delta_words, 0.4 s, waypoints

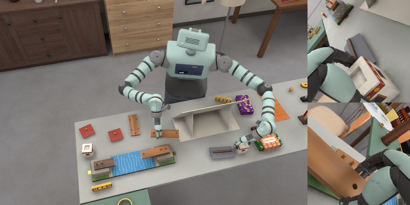R 38 1305 826, 5 100 -2, 1 -2 -100, 44, tips 13 9 104, 18 66 105, 3 66 105. L 549 1388 796, 0 100 0, 98 0 21, 81, tips 12 9 104, 18 -87 104, 4 -88 105. Base. Camera 1445, 0 78 63, 100 0 0

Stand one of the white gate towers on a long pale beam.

R right 0 tipaway 0 close 15t501523496i499487498m500492498 L right 0 close 27t500483501i500518501m500515500 B500500500
